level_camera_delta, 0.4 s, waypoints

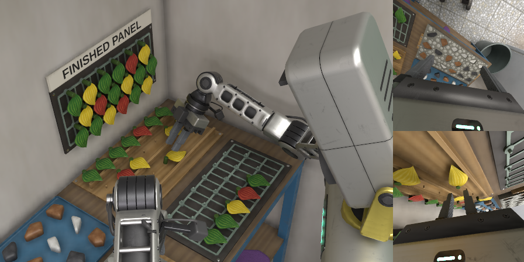R -73 978 1030, -50 81 -31, 52 -1 -85, 24. L -86 743 453, 0 100 0, -23 0 -97, 110. Base. Camera 1042, 0 67 74, 100 1 0

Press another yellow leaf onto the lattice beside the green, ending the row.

R495509497500500500500 B500500500
